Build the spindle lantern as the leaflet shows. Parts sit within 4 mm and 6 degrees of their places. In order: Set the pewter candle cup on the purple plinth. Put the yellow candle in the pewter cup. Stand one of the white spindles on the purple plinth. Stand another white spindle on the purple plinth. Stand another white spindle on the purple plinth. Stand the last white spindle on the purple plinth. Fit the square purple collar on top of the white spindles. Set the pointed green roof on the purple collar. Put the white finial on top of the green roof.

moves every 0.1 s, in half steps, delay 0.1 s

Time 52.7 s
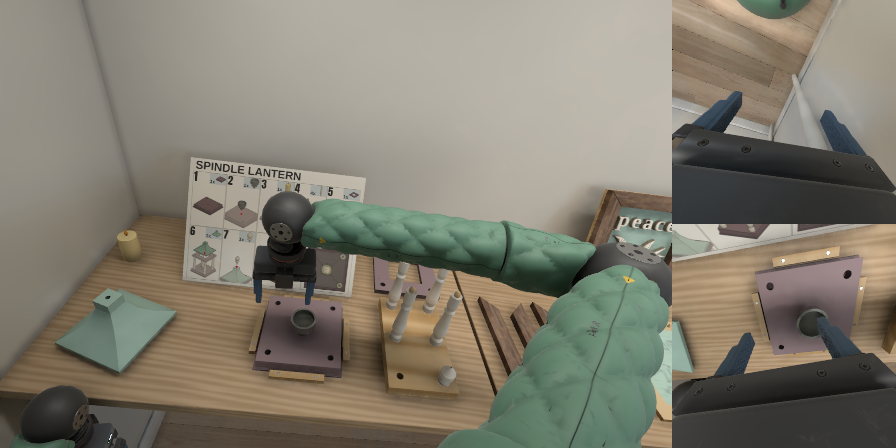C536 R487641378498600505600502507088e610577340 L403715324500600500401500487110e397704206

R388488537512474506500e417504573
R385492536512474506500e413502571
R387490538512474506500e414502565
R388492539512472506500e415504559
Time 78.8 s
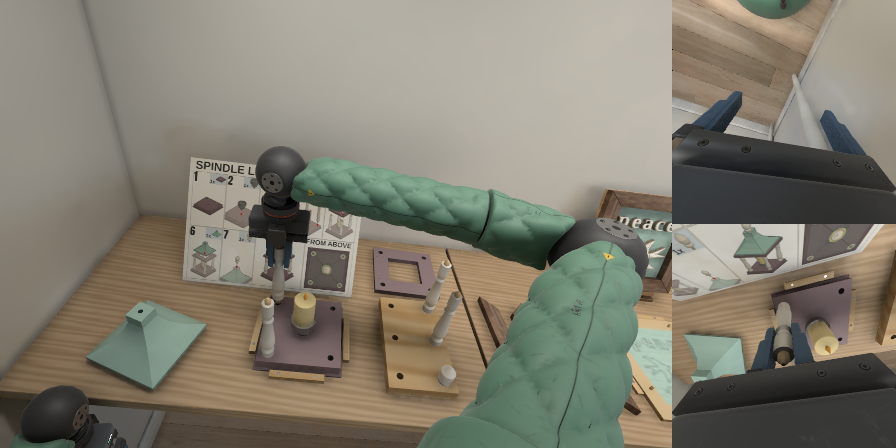C536 R485629390500600500600500496021e603572347 L403715324500600500401500488110e397703206

R499522496
R498522497
R499518498
hold
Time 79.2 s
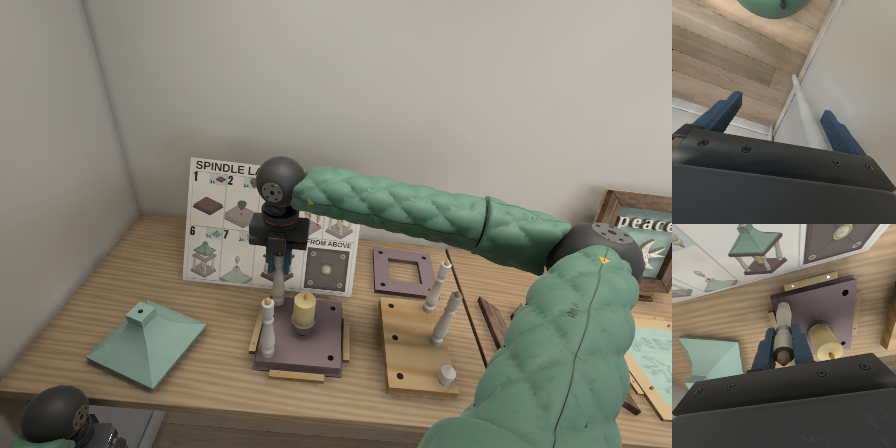C536 R485634390500600500600500496021e603575347 L403715324500600500401500488110e397703206

R499504498
hold
hold
hold
R498504497502500499535
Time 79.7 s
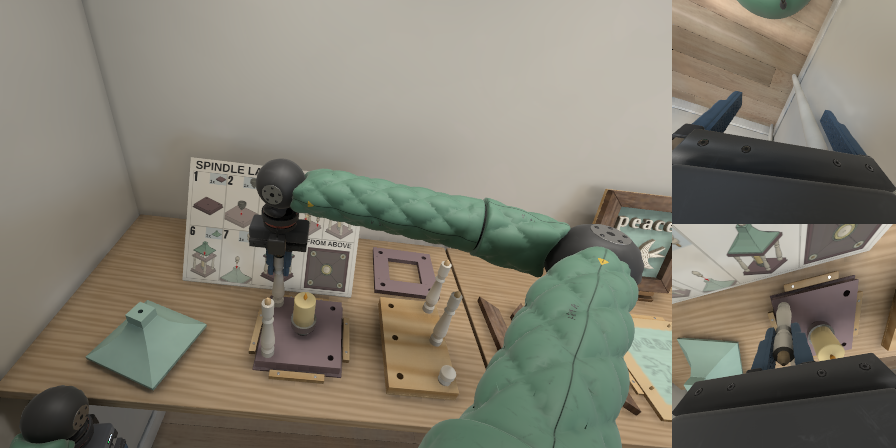C536 R485635390500600500600500496021e603575347 L403715324500600500401500488110e397703206

hold
hold
hold
R499496498
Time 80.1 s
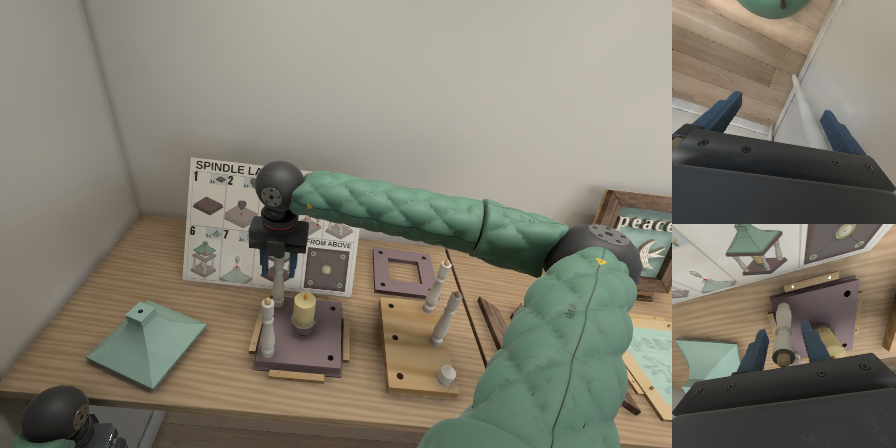C536 R485636390500600500600500496055e603575347 L403715324500600500401500488110e397704206

hold
hold
R498494497
R498482497
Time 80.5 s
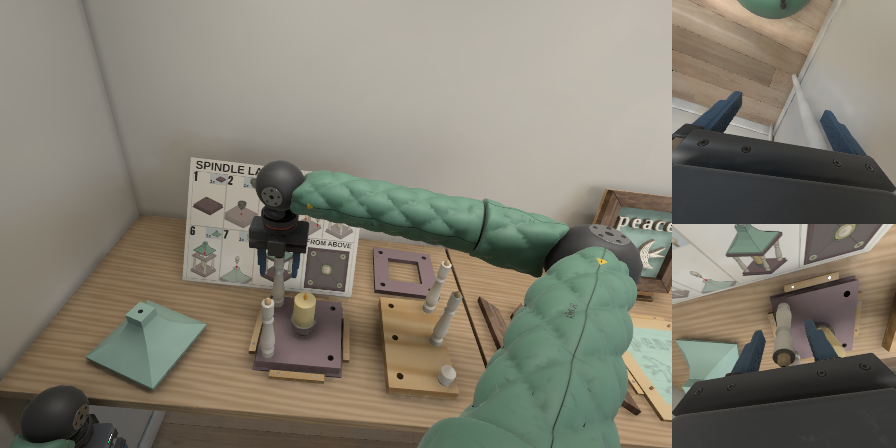C536 R485635390500600501600500496056e603575347 L403715324500600500401500488110e397703206

R498460497
R500432497
R505408496
R516402491e515458487
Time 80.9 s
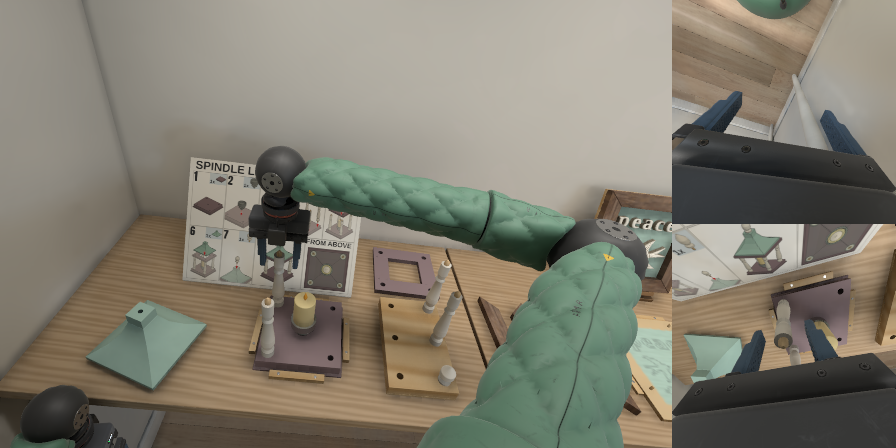C536 R486626390500600501600500496056e603573347 L403715324500600500401500488110e397703206

R532412487
R552430480
R572452473
R588474468
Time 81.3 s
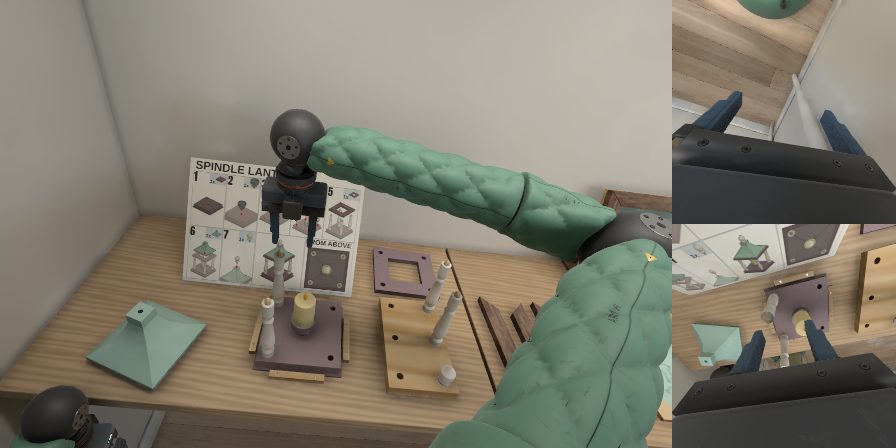C536 R494610387500600501600500496056e608565342 L403715324500600500401500488110e397704206

R600490464
R608498461e576508400
R608504461e570506395 Le499496506
R609504463e566506390
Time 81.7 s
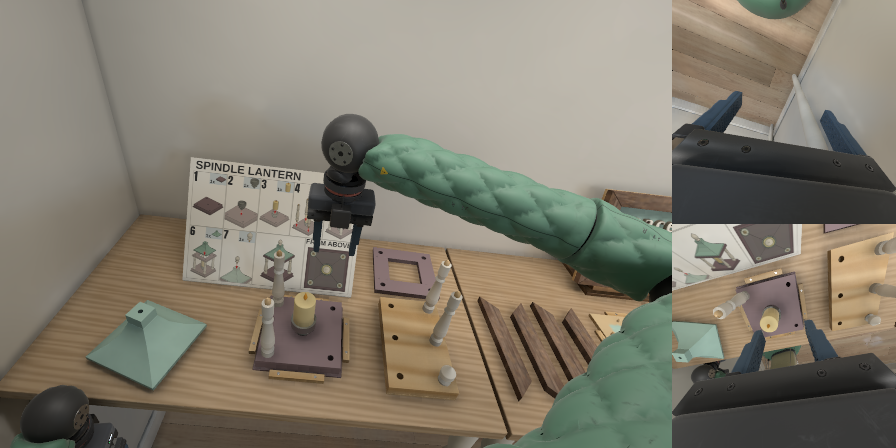C536 R515608380500600501600500496056e623566324 L403715324500600500401500487110e397703206

R609506463e561512387
R613502468
R612504471
R614506474
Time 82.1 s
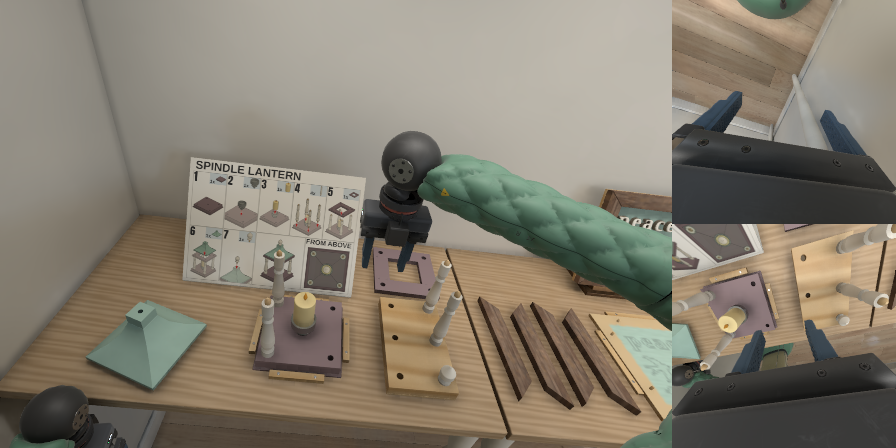C536 R538610373500600501600500496056e636567301 L403715324500600500401500487110e397704206

R615504478
R611504486
R600506494
R583522502500498500500
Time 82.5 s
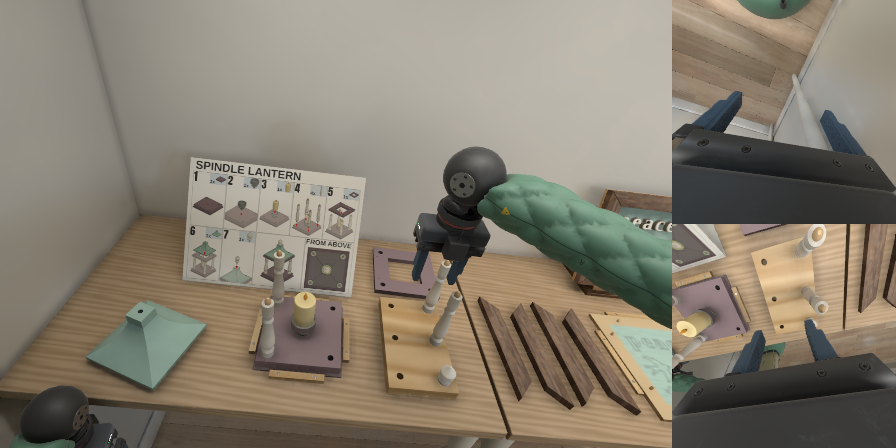C536 R561612370500600501600500496056e643570278 L403715324500600500401500487110e397704206

R561548505
R541572505
R526590501
R509580499
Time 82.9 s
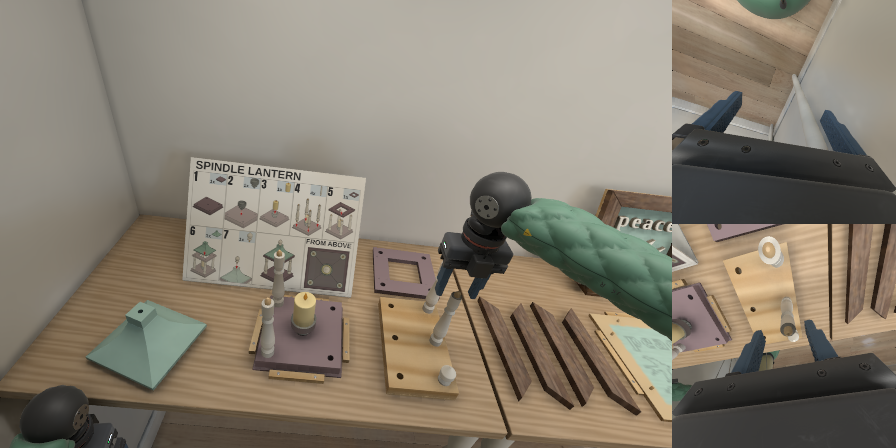C536 R573623371499600500600501497056e645570268 L403715324500600500401500487110e397704206

R502560496
R499532498
hold
R496500498
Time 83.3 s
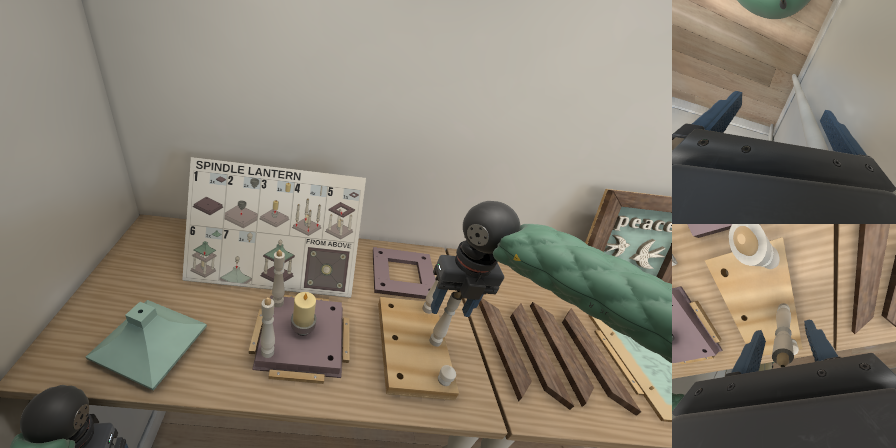C536 R575635371500600500600500497056e645571267 L403715324500600500401500488110e397704206

hold
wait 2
R499496498500500500460
R499496498500500500460
R499496498500500500460
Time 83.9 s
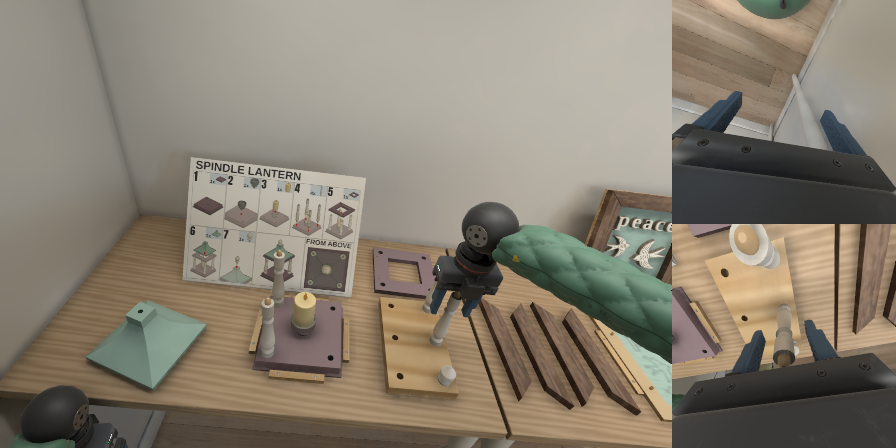C536 R574635371500600500600500497056e645571268 L403715324500600500401500488110e397704206

R498496497500500500460
R498496497500500500475
hold
R499486498
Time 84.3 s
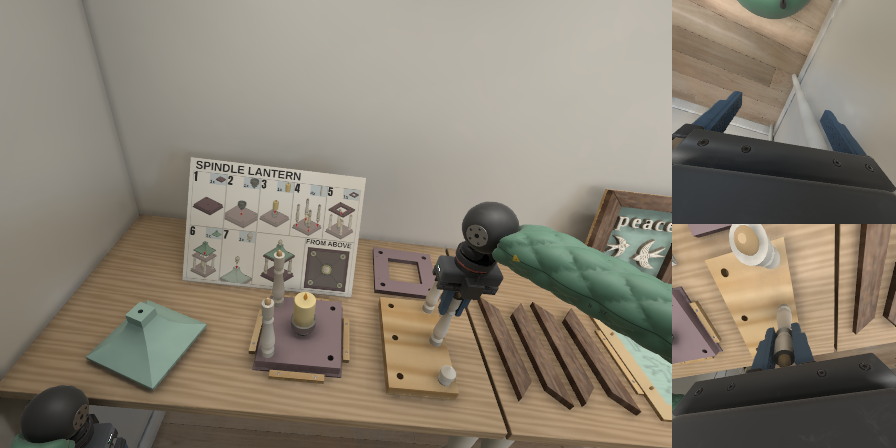C536 R574635371500600500600500497021e645571268 L403715324500600500401500487110e397704206

R499466498
R493446497
R486430495
R471432491
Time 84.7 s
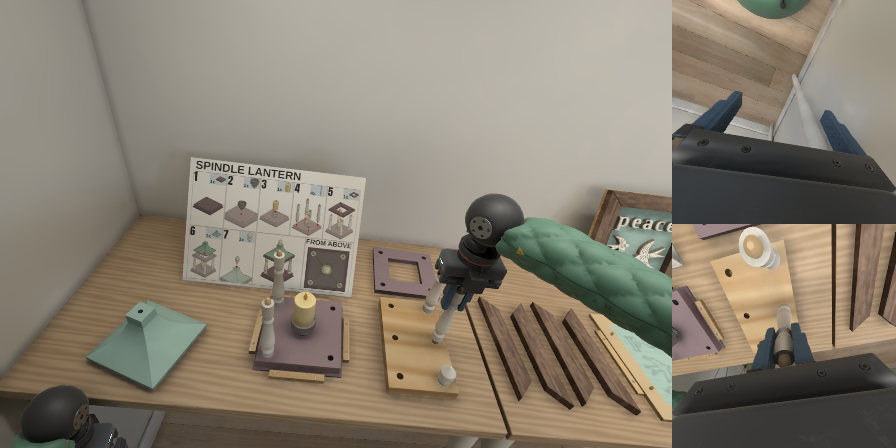C536 R574629371499600500600501497021e645571268 L403715324500600500401500487110e397704206

R452440488
R430460482
R412478477
R401492476
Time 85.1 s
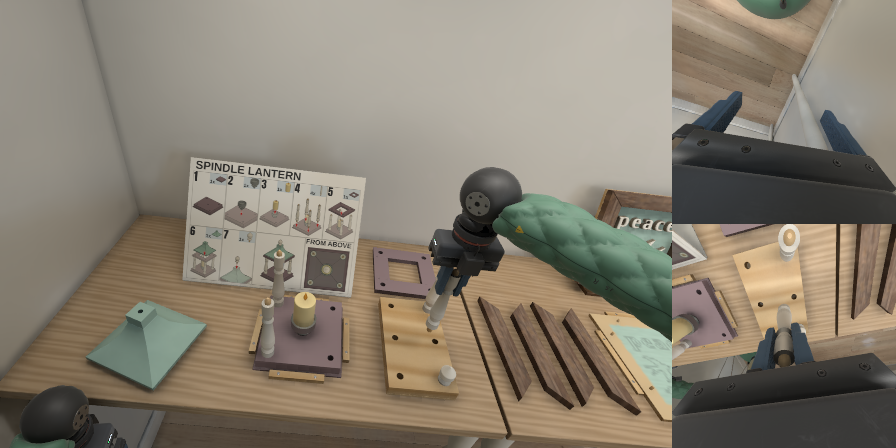C536 R565618369500600501600500497021e645570272 L403715324500600500401500487110e397704206

R395502475500502500500e485496565 Le502498506
R394508473
R393508472
R393512472
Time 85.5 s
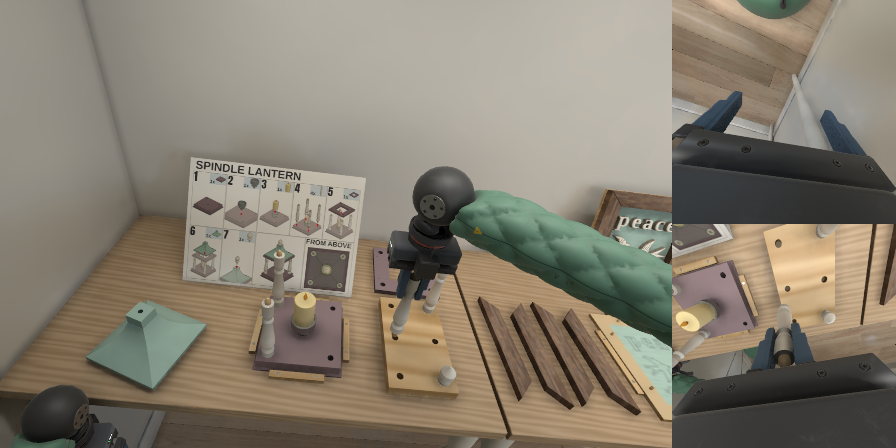C536 R545618365500600501600500496021e641570285 L403715324500600500401500488110e397704206

R394512473
R404518476e468502585
R415526478e468504575
R441526483e476504552
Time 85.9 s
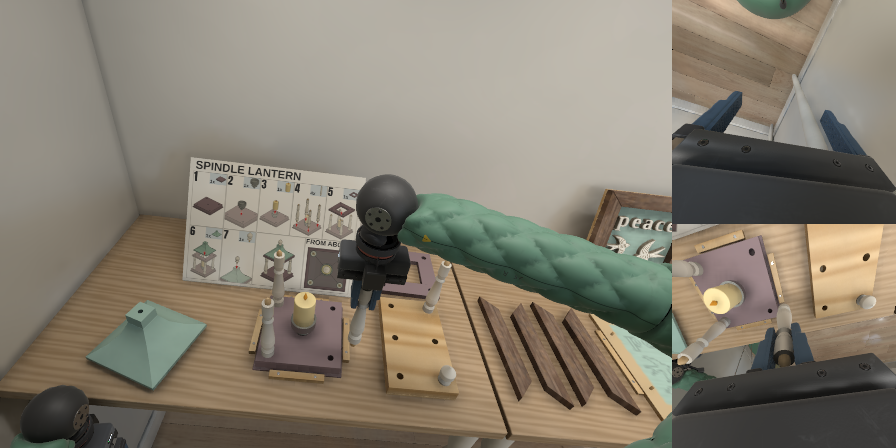C536 R524622359500600500600500496021e635570302 L403715324500600500401500488110e397703206

R470524490
R490516493
R496508495
hold
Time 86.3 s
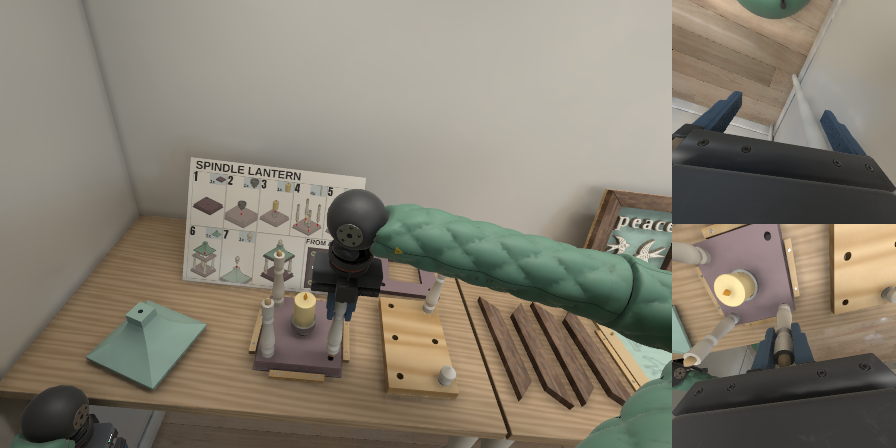C536 R516628357500600500600500496021e632571309 L403715324500600500401500488110e397704206

hold
hold
hold
R499496498
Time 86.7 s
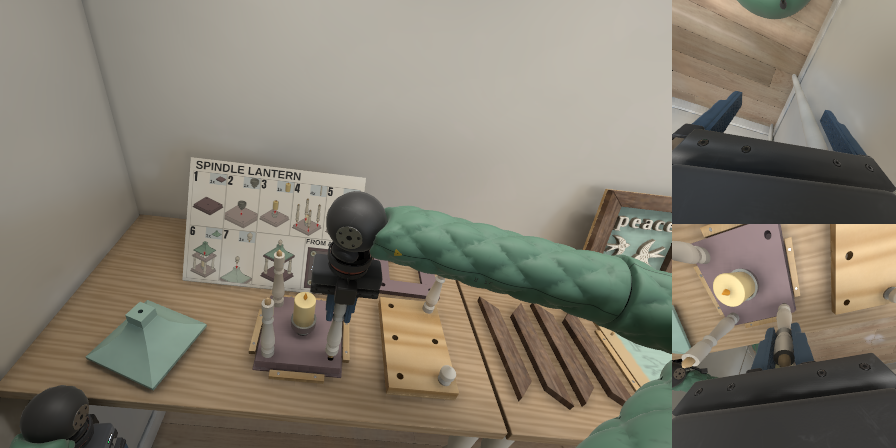C536 R516628357500600500600500496021e632571310 L403715324500600500401500487110e397704206

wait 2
R499500498
R499504498500500497500
R499510498
R498514497
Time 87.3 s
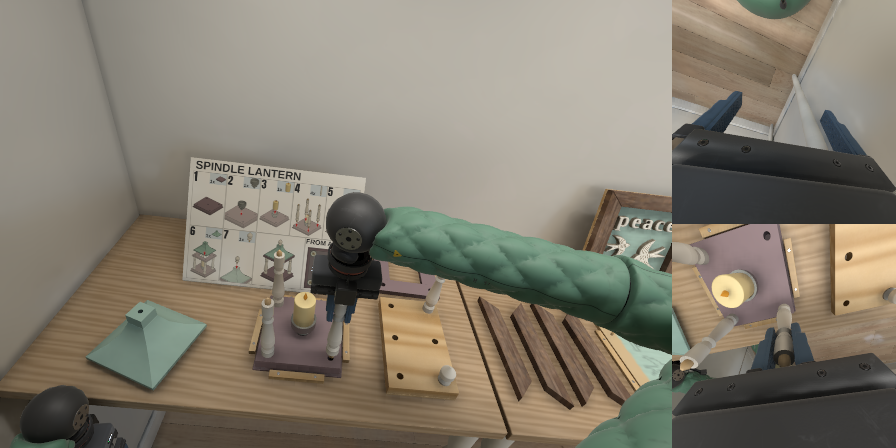C536 R516629357501600501600499496021e632572310 L403715324500600500401500487110e397704206

R498520497
R498522497
R500522497
R499516498
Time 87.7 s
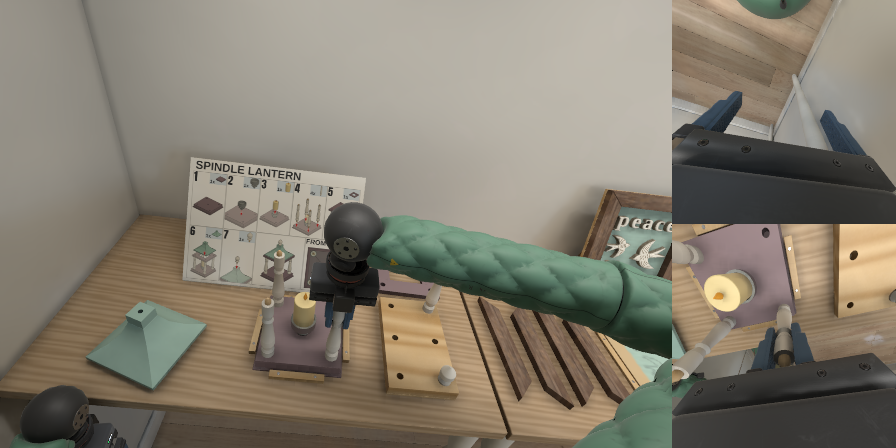C536 R516633357500600500600500496021e631573310 L403715324500600500401500488110e397704206

R499510498
hold
hold
hold
hold
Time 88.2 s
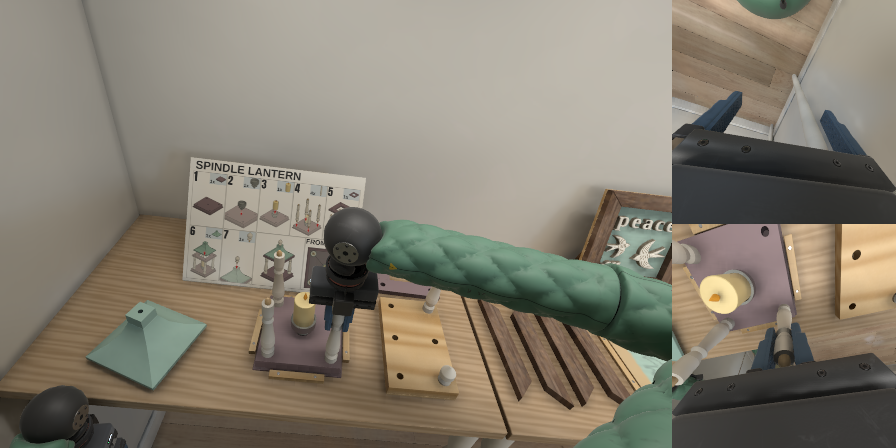C536 R516635357500600500600500496021e631574310 L403715324500600500401500488110e397704206

R499502498502500499535
hold
R499500498
hold
R498496497500500500500
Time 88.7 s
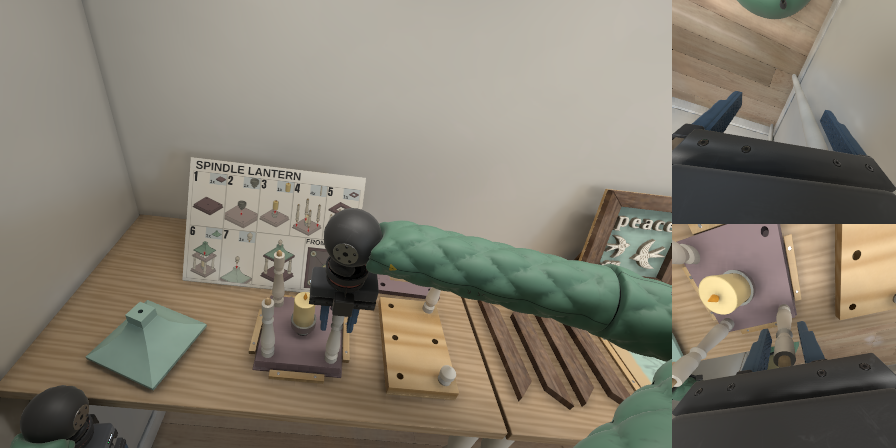C536 R516636357501600501600499496048e631574310 L403715324500600500401500488110e397704206

hold
hold
hold
R499482498
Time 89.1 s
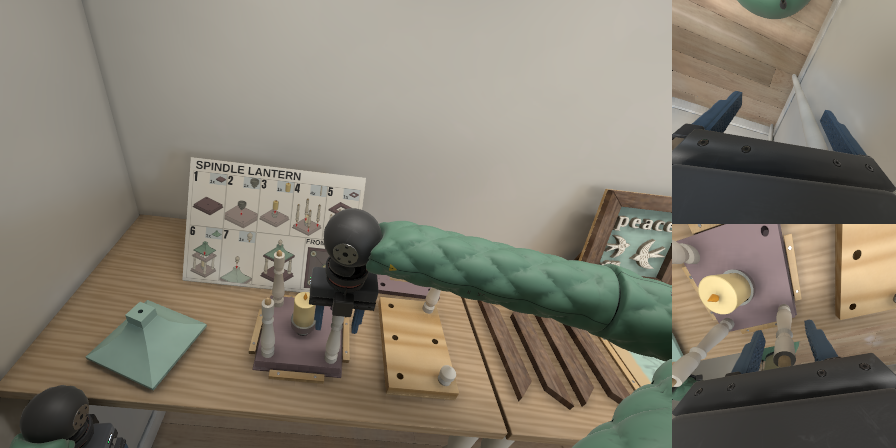C536 R516635357500600501600500496056e631574310 L403715324500600500401500487110e397704206

R499460498
R500434497
R503412498
R514404505e506470488 Le502500506
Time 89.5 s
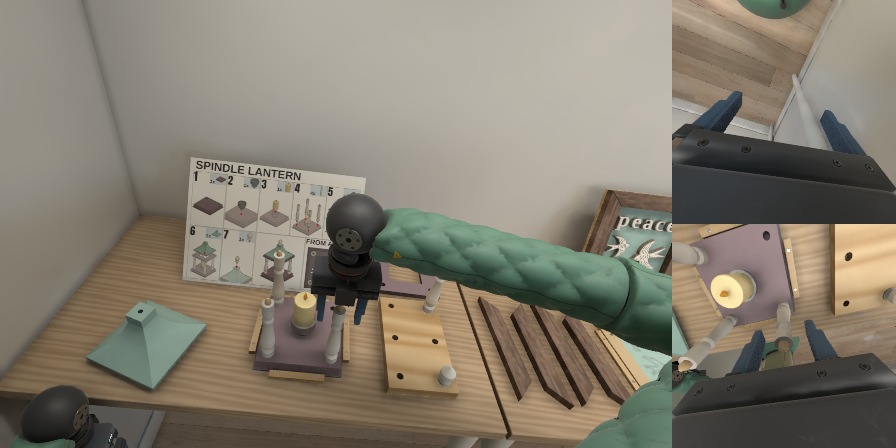C536 R517626357500600501600500496056e632572310 L403715324500600500401500488110e397704206

R527416510e511474477
R545436517e519482461
R565456525
R580480531
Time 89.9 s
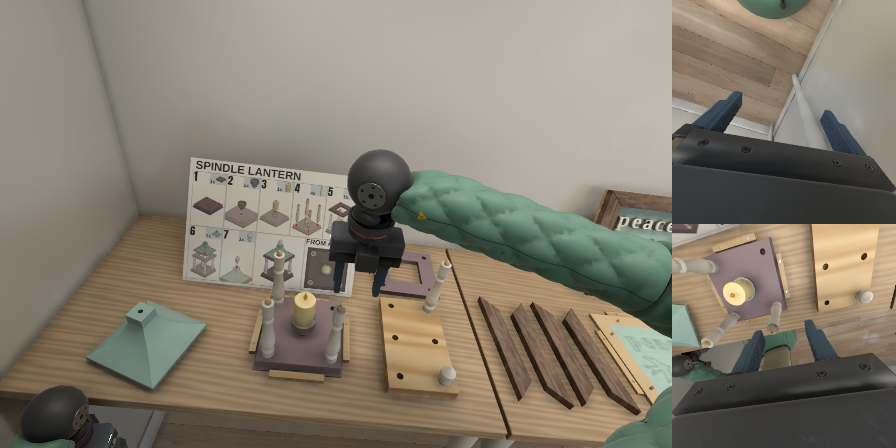C536 R524611360500600501600500496056e634567305 L403715324500600500401500488110e397704206

R591500537
R598512543
R603514546
R602514549
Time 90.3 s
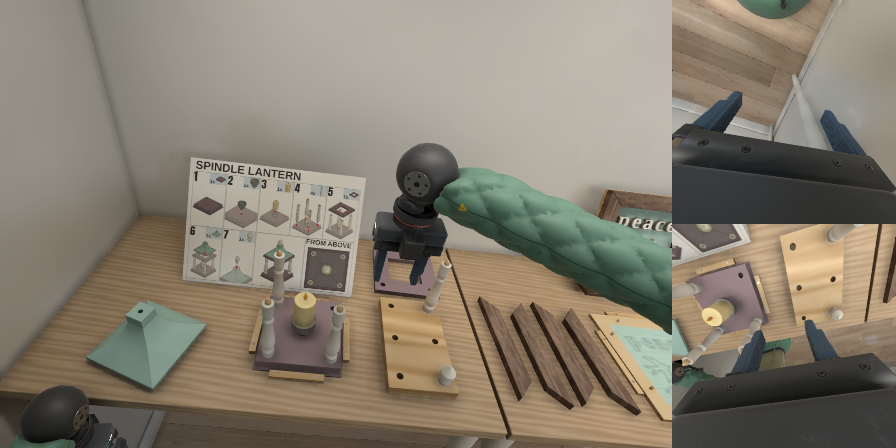C536 R543612369500600500600500496056e639569292 L403715324500600500401500487110e397704206

R600516553
R594516558
R591516565
R576520564e499500506
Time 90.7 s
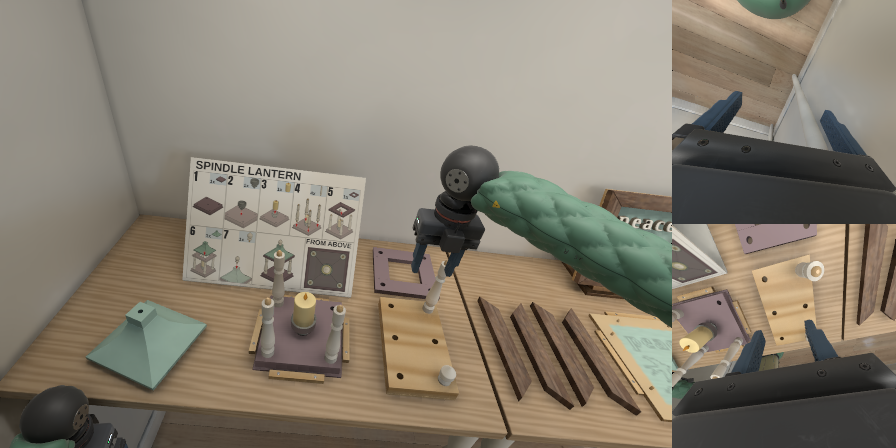C536 R563615381500600500600500496056e642570284 L403715324500600500401500487110e397704206

R558528559e495500516
R536548546e494502519
R517568527e496510518
R507572513e498510511
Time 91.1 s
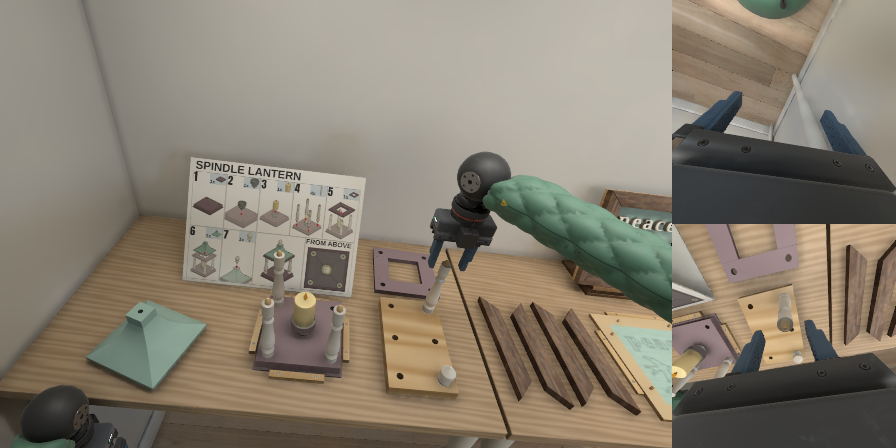C536 R575624392500600500600500496056e641570285 L403715324500600500401500488110e397703206

R502556503500500500500e497508510
R499530498
hold
hold
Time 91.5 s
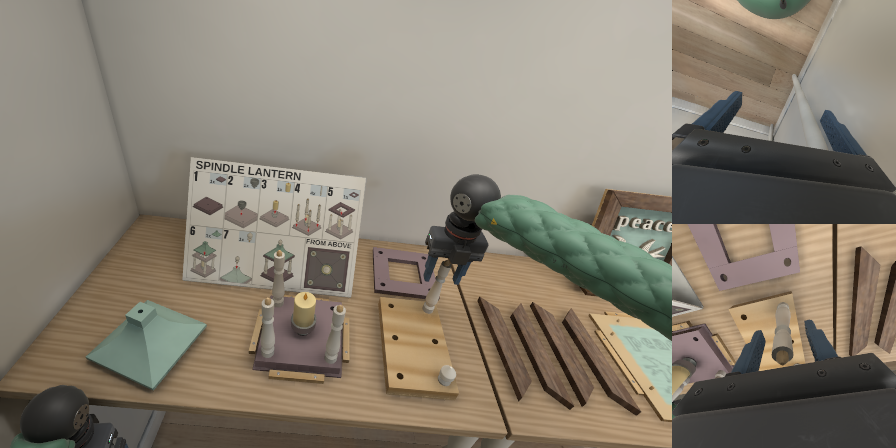C536 R575634393500600500600500496056e641572286 L403715324500600500401500488110e397703206

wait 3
R499496498500500500460
R499496498500500500460
R497496500500500500460
R496496498500500500460
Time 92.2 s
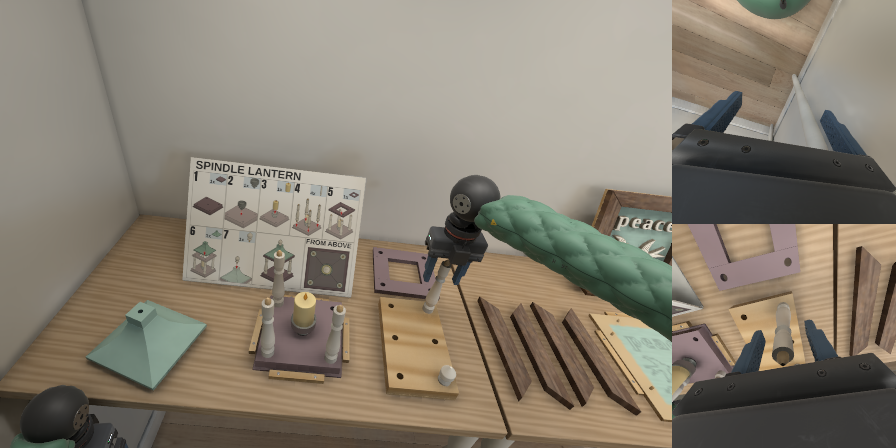C536 R575634393500600500600500496049e641572286 L403715324500600500401500488110e397703206

R498496497500500500473
hold
R499484498
R498462497
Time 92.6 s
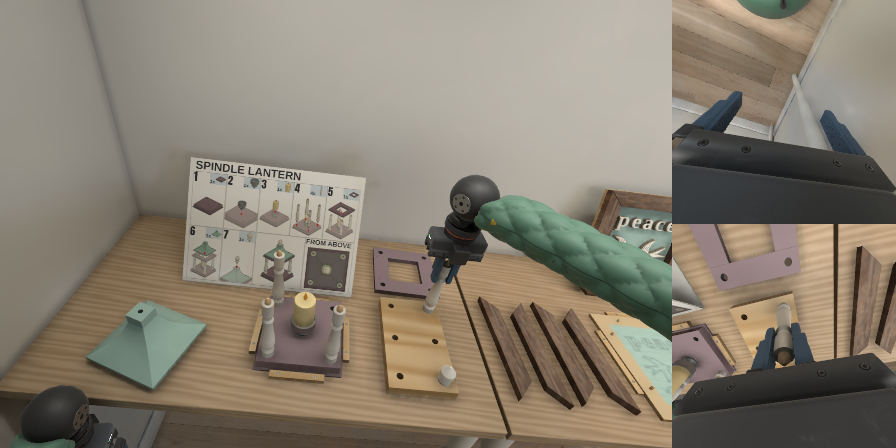C536 R575634393500600500600500496021e641572286 L403715324500600500401500487110e397703206

R490438497
R482426496
R460428497
R435442493
